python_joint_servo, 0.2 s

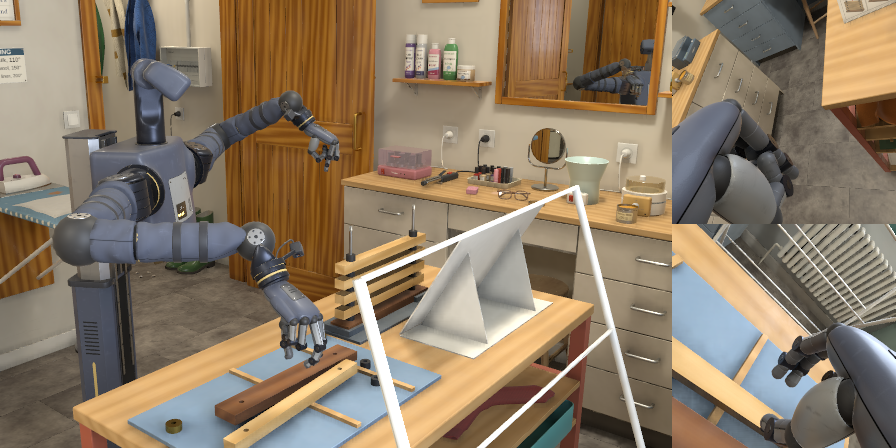R joints 95 83 -97 99 59 -66 49, 525 -535 113, -5 -9 -99, 89 -46 0, 34, tips 15 23 124, 24 71 125, 6 72 125, -10 40 66, -22 39 60. L joints 71 97 -44 119 91 -77 23, 422 430 274, 3 0 -100, -100 3 -3, 0, tips 21 -44 80, 17 -47 124, 6 -44 74, -10 -40 66, -22 -39 60. Torso joints 676. Base. Camera 760 -1720 687, -14 96 -26, 99 14 0
right.servo_j([1.665, 1.442, -1.696, 1.727, 1.033, -1.153, 0.856])
right.gripper.move(0.034)
right.move_thumb(0.015, 0.023, 0.124)
right.move_index(0.024, 0.071, 0.125)
right.move_middle(0.006, 0.072, 0.125)
right.move_ring(-0.010, 0.040, 0.066)
right.move_little(-0.022, 0.039, 0.060)
left.servo_j([1.247, 1.693, -0.759, 2.069, 1.590, -1.351, 0.400])
left.gripper.move(0.000)
left.move_thumb(0.021, -0.044, 0.080)
left.move_index(0.017, -0.047, 0.124)
left.move_middle(0.006, -0.044, 0.074)
left.move_ring(-0.010, -0.040, 0.066)
left.move_little(-0.022, -0.039, 0.060)
torso.move(0.676)
base.move(0.000, 0.000, 0.000)

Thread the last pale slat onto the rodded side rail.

right.servo_j([1.599, 1.445, -1.743, 1.684, 0.988, -1.041, 0.880])
right.move_thumb(0.015, 0.022, 0.124)
right.move_index(0.024, 0.072, 0.125)
right.move_ring(-0.010, 0.040, 0.067)
right.move_little(-0.021, 0.038, 0.060)
left.servo_j([1.242, 1.702, -0.770, 2.075, 1.588, -1.334, 0.400])
left.move_index(0.017, -0.049, 0.125)
left.move_middle(0.006, -0.043, 0.075)
torso.move(0.679)
